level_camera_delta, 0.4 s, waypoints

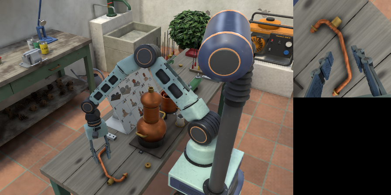R -235 936 847, 11 97 -23, -89 -1 -45, 50. Base. Camera 1787, -1 57 82, 100 2 0

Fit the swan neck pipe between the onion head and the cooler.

R500559492501501500500 B500500500
